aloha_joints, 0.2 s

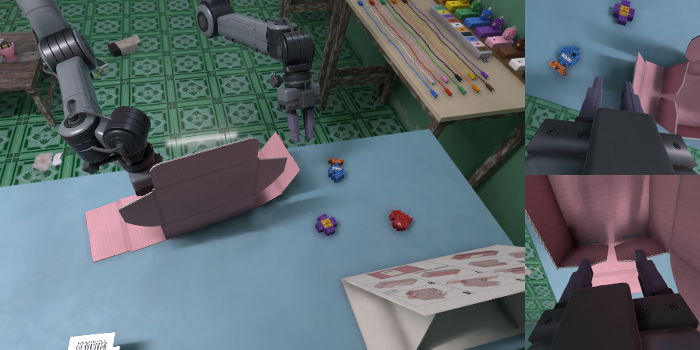R joints 27 -11 8 72 -63 -105 -27, 541 -139 89, 1 -1 -100, 100 -5 1, 65. L joints 8 -5 13 102 -25 -78 8, 567 254 137, 52 -8 -85, -8 -100 5, 30. Torso joints 494. Base. Camera 1027 -154 748, -51 33 -79, 48 88 6
[0.135, -0.093, 0.225, 1.789, -0.434, -1.366, 0.143, 0.32, 0.464, -0.184, 0.137, 1.251, -1.104, -1.834, -0.470, 0.69, 0.494, 0.000, 0.000, 0.000]

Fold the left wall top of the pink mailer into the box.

[0.145, -0.069, 0.238, 1.780, -0.568, -1.361, 0.271, 0.32, 0.466, -0.170, 0.124, 1.209, -1.096, -1.801, -0.466, 0.70, 0.493, 0.000, 0.000, 0.000]
